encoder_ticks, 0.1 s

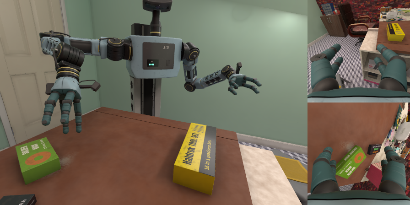R joints 56 97 -64 119 65 -50 41, 491 -441 95, 61 -9 -79, 78 -11 61, 112, tips 19 -67 131, 19 66 131, -19 66 131, -19 -67 131. L joints -27 20 35 136 78 -52 46, 447 308 136, 88 -42 -23, -45 -89 -12, 82, tips 19 49 131, 19 -49 132, -19 -49 132, -19 49 132. Torso joints 582. Camera 914 -361 282, -88 37 -31, 38 93 2
2690,3157,1315,3405,2792,1476,2518,112,19,-67,131,19,66,131,-19,66,131,-19,-67,131,1742,2280,2443,3598,2931,1455,2568,82,19,49,131,19,-49,132,-19,-49,132,-19,49,132,582

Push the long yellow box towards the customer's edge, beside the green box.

2746,3218,1372,3487,2878,1390,2506,112,19,-66,131,19,66,131,-19,66,131,-19,-66,131,1888,2352,2271,3572,2783,1406,2800,53,19,34,131,19,-28,132,-19,-28,132,-19,28,132,581
